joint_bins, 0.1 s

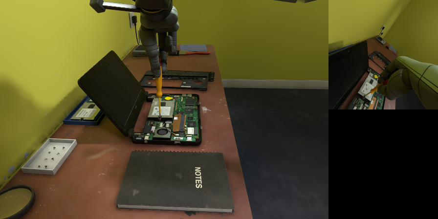R joints -84 12 83 -41 -91 81, 268 474 164, 7 -2 -100, 100 1 7, 4, tips 20 45 148, 31 66 150, 8 69 150, -14 52 67. Torso joints 818. Camera -289 379 359, 86 13 -49, 13 -99 -4

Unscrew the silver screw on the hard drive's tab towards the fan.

131 122 136 132 141 109 0 128 128 128 128 128 128 128 128 128 128 128 128 128
